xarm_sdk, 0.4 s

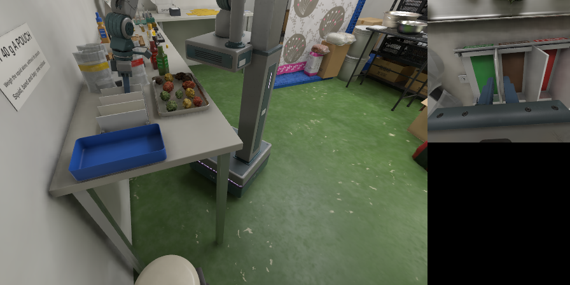R 150 575 877, 9 14 -99, -85 52 0, 18. Base. Camera -574 932 1236, 46 -59 -66, -78 -62 0
arm.set_servo_cartesian([150.3, 575.2, 877.5, 180.0, 9.6, -121.6])
arm.set_gripper_position(140)
base.move(0.0, 0.0, 0.0)

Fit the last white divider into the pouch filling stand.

arm.set_servo_cartesian([168.8, 566.4, 965.4, 179.9, 9.9, -121.6])
base.move(0.1, 0.0, 0.0)
